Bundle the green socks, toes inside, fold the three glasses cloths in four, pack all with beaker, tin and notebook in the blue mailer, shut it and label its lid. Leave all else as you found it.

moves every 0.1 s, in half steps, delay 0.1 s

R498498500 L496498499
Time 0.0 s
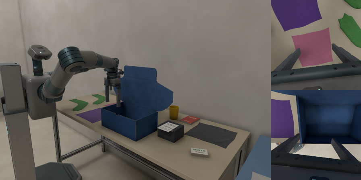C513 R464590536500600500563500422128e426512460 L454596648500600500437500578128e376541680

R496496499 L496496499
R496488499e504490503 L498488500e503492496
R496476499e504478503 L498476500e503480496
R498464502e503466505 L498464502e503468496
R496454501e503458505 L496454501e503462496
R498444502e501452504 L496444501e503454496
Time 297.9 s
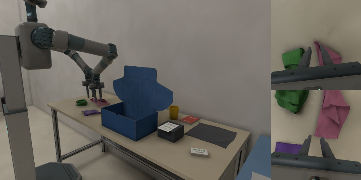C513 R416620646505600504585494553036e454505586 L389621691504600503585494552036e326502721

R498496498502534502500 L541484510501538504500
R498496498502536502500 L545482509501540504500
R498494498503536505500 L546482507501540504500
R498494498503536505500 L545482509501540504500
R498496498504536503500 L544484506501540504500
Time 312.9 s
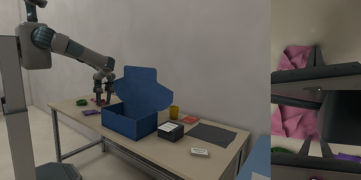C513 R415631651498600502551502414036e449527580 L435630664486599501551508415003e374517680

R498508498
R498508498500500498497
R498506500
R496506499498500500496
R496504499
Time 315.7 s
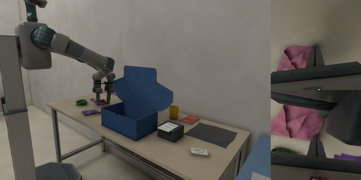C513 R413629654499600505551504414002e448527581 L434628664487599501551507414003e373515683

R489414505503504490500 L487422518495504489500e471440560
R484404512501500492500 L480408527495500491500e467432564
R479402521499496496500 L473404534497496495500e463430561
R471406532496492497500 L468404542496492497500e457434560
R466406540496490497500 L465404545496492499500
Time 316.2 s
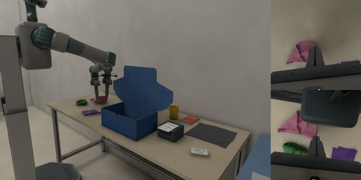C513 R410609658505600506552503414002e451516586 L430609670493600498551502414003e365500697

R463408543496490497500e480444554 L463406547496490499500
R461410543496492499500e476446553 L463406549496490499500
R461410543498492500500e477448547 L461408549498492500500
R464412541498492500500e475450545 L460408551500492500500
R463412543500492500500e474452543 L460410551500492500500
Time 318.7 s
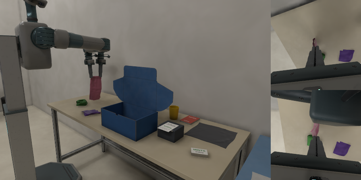C513 R394569679505600504563500422002e438492607 L413569694494600495563500422003e338474717

hold
hold
hold
hold
hold
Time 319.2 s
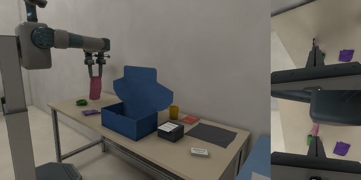C513 R394569679505600504563500422002e438492607 L413569694494600495563500422003e338474717

R500512500 L498510502500500498500
R500524502500498500500 L495522503
R504538501 L498536502
R511546495 L505542495e515526494
R526546475 L520544475e537528483
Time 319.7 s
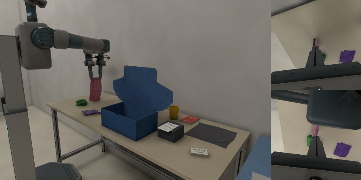C513 R394575680505600504563500423002e438496607 L413575695495600495563499422003e338477717

R539540457 L537540455e552526473
R544536446502500500500 L544536446502498500500
R542534445504500503500 L542534445504498501500
R540534449504500503500 L538534449504500503500
R537536451503500505500e542520445 L537534451506500503500
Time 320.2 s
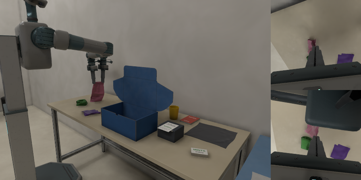C513 R403584670504600506563502423002e447501597 L421584685494600497563501422003e350483710

R537538451503500505500 L535536451506500503500
R537538451505500505500 L535536451506500503500e561526452
R535536453 L537536453506500503500
R535538453506500503500 L535538453
R533542454506500503500 L533542454506500503500
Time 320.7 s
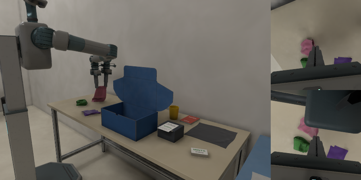C513 R411592660501600510563507423002e455506584 L430592675491600500563506422003e363488700

R533544456505500505500 L530544458506500503500
R532546458505500505500 L530546458506500503500
R530546458505500505500 L530546458506500503500
R528544462 L528544460506500503500
R525542465504500503500e515520456 L526540463506500503500e543536440
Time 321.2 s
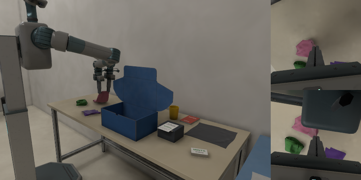C513 R419603651498599514563512423002e461513570 L437603666488599504562511423003e373497689

R520532471504500503500 L520532473
R513522480 L515522480504500501500
R506510489 L506512489502500500500
R501504496
hold
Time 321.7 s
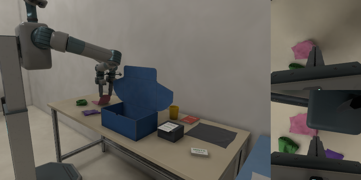C513 R422608647496599515563514423002e462515565 L440608661486599507562514423003e378501682

hold
hold
hold
R493486503 L493486505498500500500
R488472510498500498500 L488472510
R481452519497500495500 L483452520496500497500
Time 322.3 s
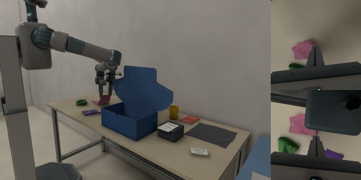C513 R422607647497599515563514423002e462514566 L440607662487599506562513423003e377500684

R474440527495500495500 L476440527495500495500
R471430530493502495500 L473430531493498495500e462452553
R473426531493502495500 L473426531493498495500e458452553
R476424527493500495500 L476424525492500497500e463452543
R481422519493500495500 L479422519492500497500e464456539
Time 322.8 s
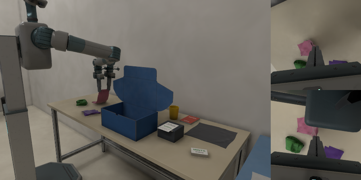C513 R417593653500599511562508422002e460505576 L435593668491600502563507423003e368489695

R486418514495500495500 L486418514492500497500e471454532
R489416508495500495500 L489416508494500497500
R491418507495500495500 L489420506494500497500
R492426503495500495500e493450523 L491426505496500497500
R493442503e493456519 L493440503496500497500
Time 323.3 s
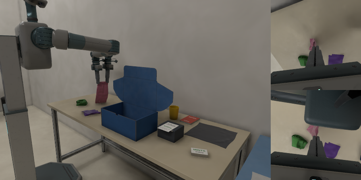C513 R415576656504600506562502422002e458494583 L433576671493600497563502422003e361478702

R496456501e497472510 L494456501
R498476500498500500500e497488506 L496476499
R498488498
hold
L498498498
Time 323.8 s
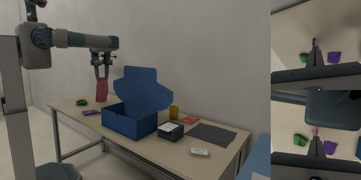C513 R414568657505600505562500422002e458489584 L432569672494600496563500422003e360475703

hold
hold
hold
hold
hold
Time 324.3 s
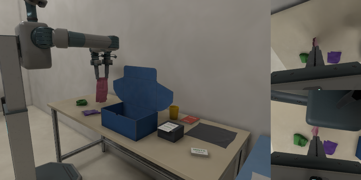C513 R414568657505600505562500422002e458489584 L432568671494600496563500422003e360475703

hold
hold
hold
hold
hold
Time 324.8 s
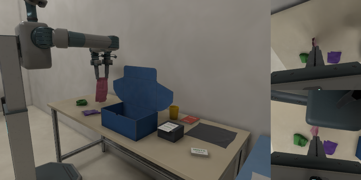C513 R414569657505600505562500422002e458489584 L432568672494600496563500422003e360475703

hold
hold
hold
R509504491 L509504491
R520512485 L520510485500500498500
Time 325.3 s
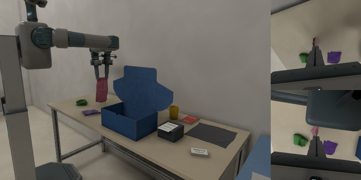C513 R414569657505600505562500422002e458489584 L432569671494600496563500422003e360475703

R534522477 L534520475
R536528475 L536526475
R513532494500498498500 L513530492
R485532518 L483532518
R458532540 L458532540498498498500e465518531
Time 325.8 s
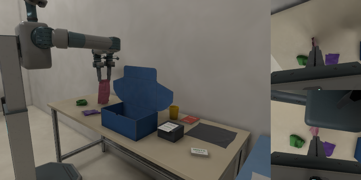C513 R420574654505600505563500422002e459493581 L438574668494600496563500422003e364480700

R446532553498500498500 L446532553e456516538
R446532553496500497500e452520568 L446534553496500497500e452518541
R450534549497500495500 L450534549496500497500e454522538
R455534544497500495500 L455536544496500497500
R456536542 L458536542497500495500
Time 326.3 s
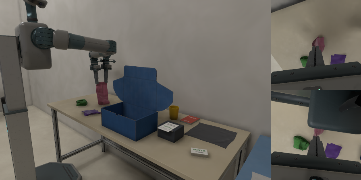C513 R409582665507600502563497422002e449498595 L427582680497600494563497422003e353483709

R458538542496500497500 L458538542497500495500
R458540542497500495500 L458538542495500495500
R458540542497500495500 L458540542
R460540541497500495500 L458542542496500497500e459530520
R462542541497500495500 L462542541496500497500e463526517
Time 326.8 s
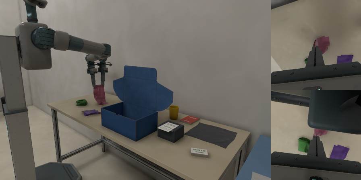C513 R399592675510599499563493423002e436505607 L418591690499600490563493422003e341490715

R462544539497500495500 L462544539495500495500
R462546537497500495500 L462546537
R464544537 L462546537497500495500
R465542535499500496500 L465544535497500495500
R467540532499500496500 L467540534496500497500
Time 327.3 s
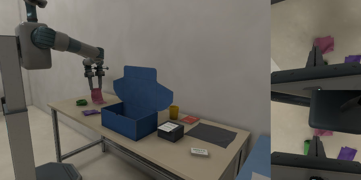C513 R391602684513599495562488423002e420512616 L409602699502599487562488423003e332496719

R474532525 L474530525496500497500
R481522518498500498500 L481522518
R491510509
hold
hold
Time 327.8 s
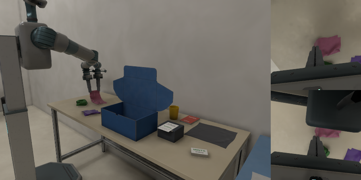C513 R386608689515599493562486423002e411515620 L405608704504599484562486423003e328500720

hold
L498498498
hold
R501498496
hold
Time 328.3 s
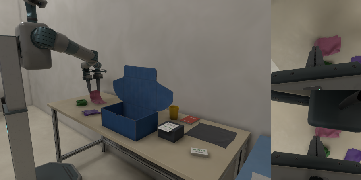C513 R386608689515599494562486423002e411515620 L405608704504599485562486423003e328500720

hold
R506496489502500502500e513494496 L506496489502500502500
R513496482505500505500 L513496482505500505500e530496488
R524494471509500507500 L522494471509500507500e549490481
R532492460511500508500 L530492462511498510500e562490475
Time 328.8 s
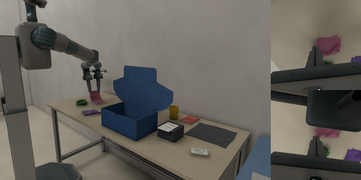C513 R388608688513599495562488423002e417514617 L406608702502599486562488423003e332499719

R537492455513500510500 L535492457512498512500e571492468
R537494455513500510500 L535494455512500512500e572496464
R535498455512500512500 L533500456512500512500e572500460
R532504458513498510500 L532504458513498510500
R530516458513498510500 L530516458513498510500
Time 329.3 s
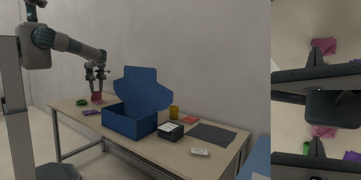C513 R396607679506600506563501422002e435514604 L414607693493600495563500422003e347497711

R530526458513498508500 L530526460513498510500
R530534458511498508500 L528534460511498510500
R530538462511498508500 L528538462511498510500
R527540464513498510500 L526538463513498508500
R525540465513498510500 L523538467513498508500
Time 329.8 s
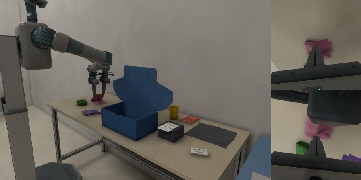C513 R403614670499599515564512424002e446520590 L420614685485599503564512424003e361503700

R525540467513498510500e529528442 L521540469513498508500
R522544471511498508500 L520542471513498508500
R520544473511498508500 L518544472511500508500
R516542474511498508500 L516540476511500508500
R513532480509500505500 L511532481509498505500
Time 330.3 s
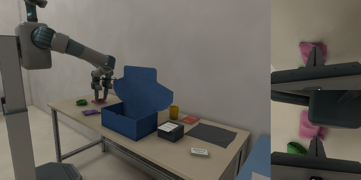C513 R408624664492597523563523426002e451527577 L425624679479597512564523426003e371512686

R510520485507500505500 L508520485508498503500
R505510493 L503510490
hold
hold
hold
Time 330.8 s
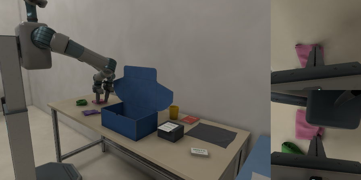C513 R410628661489596527563528427002e452529573 L427628676476596516564527428003e374515682

hold
hold
R496498499
hold
hold
R498498500
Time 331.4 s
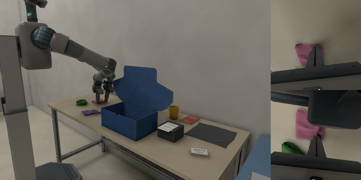C513 R410628662489596527563528427002e452530573 L427628676476596516564527428003e374515682

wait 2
R501500496 L501500496
R503502490500500500510 L503502492500500500510
R506502489 L506502489e515506478
R508500487500500500510 L506500489500500500510
R508498487 L508496487
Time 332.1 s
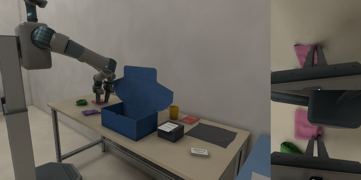C513 R411629660489596527563528427022e453530572 L428629675476596515564527428023e375515680

R508496487500500500506 L508494487500500500506
R508492489 L506492487
R506490489 L503490490
R503492492 L503492494
L501494496
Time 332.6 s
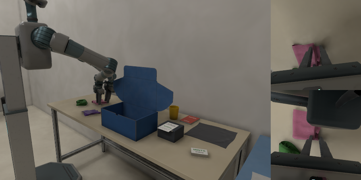C513 R413628658489596527563528427028e454529569 L430627673476596515564527428029e377515678

hold
hold
hold
R496486499495500495500e499484520 L498488502495502495500
R494474499489500490504e497472532 L499476504491502491503
R486456500484500486500e493462549 L500456512486502488500
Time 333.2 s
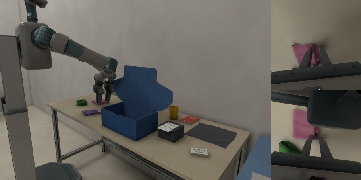C513 R413626658490596526563526427029e454527572 L430626673478596514563525427029e375513681

R480444499482500485503e488458557 L499444518482500485504
R471436502482500485500e485454559 L500436526482500485500
R470438500486500488500e484458556 L502438529484500488500
R472450500489500490500 L501448524489500492500
R480464499493500495500 L502464516493500495500
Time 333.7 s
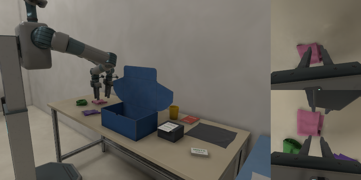C513 R408614658501599514565510425035e452517583 L431615678488599503565510425035e367504694

R490480497494500497500 L501478506
R494490497 L500490502
hold
hold
hold
